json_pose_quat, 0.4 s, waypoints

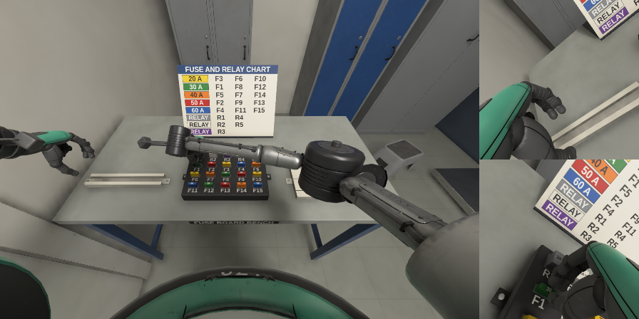R 484 158 78, 0 0 -100, 100 -3 0, 7, tips 14 34 124, 23 56 125, 4 57 124, -10 43 56, -22 42 51. L 385 448 184, 0 0 -100, -100 1 0, 47, tips 15 -15 124, 24 -78 126, 7 -78 125, -10 -40 66, -22 -39 60. Base. Head 0 49. Camera 90 1 556, 64 0 -77, 0 -100 0
{"right": {"position": [0.484, 0.158, 0.078], "rotation": [0.001, -0.719, -0.695, 0.001], "gripper": 0.007, "thumb": [0.014, 0.034, 0.124], "index": [0.023, 0.056, 0.125], "middle": [0.004, 0.057, 0.124], "ring": [-0.010, 0.043, 0.056], "little": [-0.022, 0.042, 0.051]}, "left": {"position": [0.385, 0.448, 0.184], "rotation": [0.002, -0.704, 0.710, 0.001], "gripper": 0.047, "thumb": [0.015, -0.015, 0.124], "index": [0.024, -0.078, 0.126], "middle": [0.007, -0.078, 0.125], "ring": [-0.010, -0.040, 0.066], "little": [-0.022, -0.039, 0.060]}, "base": [0.000, 0.000, 0.000], "head": [0.001, 0.852]}

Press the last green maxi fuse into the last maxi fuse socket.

{"right": {"position": [0.469, 0.081, 0.106], "rotation": [0.001, -0.719, -0.695, 0.002], "gripper": 0.047, "thumb": [0.015, 0.016, 0.124], "index": [0.023, 0.077, 0.125], "middle": [0.005, 0.077, 0.125], "ring": [-0.010, 0.042, 0.063], "little": [-0.022, 0.039, 0.057]}, "left": {"position": [0.385, 0.447, 0.184], "index": [0.024, -0.077, 0.126], "ring": [-0.010, -0.040, 0.065], "little": [-0.021, -0.039, 0.059]}}
